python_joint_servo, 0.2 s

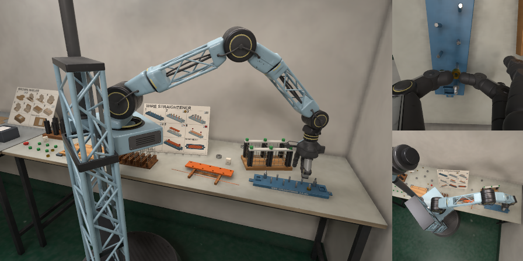R joints 40 59 7 76 -9 45 -66, 719 -468 71, 0 -1 -100, 80 60 0, 9, tips 0 -20 158, 30 95 176, 0 12 160, -30 94 177. Torso joints 576. Base. Camera -267 -939 653, 56 75 -36, 81 -59 2
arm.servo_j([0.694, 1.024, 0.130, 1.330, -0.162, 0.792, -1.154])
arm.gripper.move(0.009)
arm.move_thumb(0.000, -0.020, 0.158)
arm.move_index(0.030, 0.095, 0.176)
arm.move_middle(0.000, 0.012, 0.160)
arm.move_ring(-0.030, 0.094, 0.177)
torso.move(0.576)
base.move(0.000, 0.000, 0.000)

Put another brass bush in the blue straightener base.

arm.servo_j([0.693, 1.025, 0.130, 1.331, -0.162, 0.788, -1.154])
arm.gripper.move(0.000)
arm.move_thumb(0.000, -0.014, 0.155)
arm.move_middle(0.000, 0.005, 0.156)
arm.move_ring(-0.030, 0.095, 0.176)
